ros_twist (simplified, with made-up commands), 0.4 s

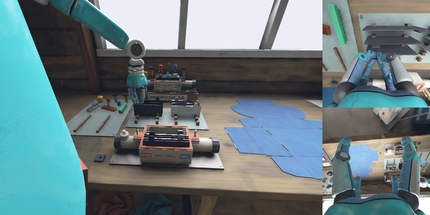R 418 29 480, 0 0 -100, 0 100 0, 126, tips 0 -73 123, 72 0 123, 0 72 123, -72 0 123. L 372 548 74, 0 0 -100, 100 8 0, 0, tips 0 6 123, 6 0 123, 0 -7 122, -7 0 123. Base. Head 53 28. Camera 132 73 325, 54 70 -47, 79 -61 0

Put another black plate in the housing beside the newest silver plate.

right_twist: {linear: {x: 0.000, y: 0.000, z: 0.000}, angular: {x: 0.00, y: 0.00, z: 0.00}}
right_gripper: {position: 0.126}
right_thumb: {thumb_x: 0.000, thumb_y: 0.000, thumb_z: 0.000}
right_index: {index_x: 0.000, index_y: 0.000, index_z: 0.000}
right_middle: {middle_x: 0.000, middle_y: 0.000, middle_z: 0.000}
right_ring: {ring_x: 0.000, ring_y: 0.000, ring_z: 0.000}
left_twist: {linear: {x: -0.017, y: -0.050, z: 0.112}, angular: {x: 0.00, y: 0.00, z: 0.00}}
left_gripper: {position: 0.000}
left_thumb: {thumb_x: 0.000, thumb_y: 0.000, thumb_z: 0.000}
left_index: {index_x: 0.000, index_y: 0.000, index_z: 0.000}
left_middle: {middle_x: 0.000, middle_y: 0.000, middle_z: 0.000}
left_ring: {ring_x: 0.000, ring_y: 0.000, ring_z: 0.000}
cmd_vel: {linear: {x: 0.000, y: 0.000}, angular: {z: 0.000}}
head: {pan: 0.00, tilt: 0.00}
